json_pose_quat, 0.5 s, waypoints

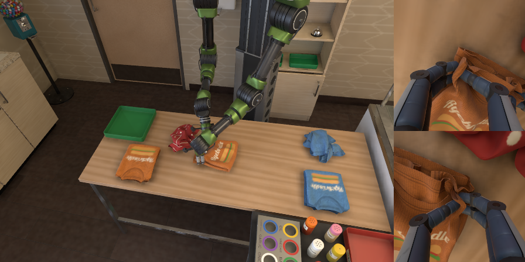R 404 9 18, 3 3 -100, -64 -77 -4, 0, tips 0 -7 140, 12 6 144, -12 6 143. L 529 60 18, -3 -3 -100, -68 -74 4, 0, tips 0 6 140, 12 -9 144, -12 -9 144. Base. Camera 1169 664 1190, -50 -47 -73, -64 77 -6
{"right": {"position": [0.404, 0.009, 0.018], "rotation": [0.020, -0.940, 0.340, -0.008], "gripper": 0.000, "thumb": [0.000, -0.007, 0.140], "index": [0.012, 0.006, 0.144], "middle": [-0.012, 0.006, 0.143]}, "left": {"position": [0.529, 0.060, 0.018], "rotation": [0.018, 0.931, -0.363, -0.009], "gripper": 0.000, "thumb": [0.000, 0.006, 0.140], "index": [0.012, -0.009, 0.144], "middle": [-0.012, -0.009, 0.144]}, "base": [0.000, 0.000, 0.000]}

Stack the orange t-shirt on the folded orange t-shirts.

{"right": {"position": [0.403, 0.011, 0.031], "thumb": [0.000, 0.012, 0.129], "index": [0.012, -0.012, 0.135], "middle": [-0.012, -0.010, 0.135]}, "left": {"position": [0.528, 0.063, 0.032], "rotation": [0.019, 0.932, -0.363, -0.009], "thumb": [0.000, -0.013, 0.129], "index": [0.012, 0.009, 0.135], "middle": [-0.012, 0.010, 0.135]}}
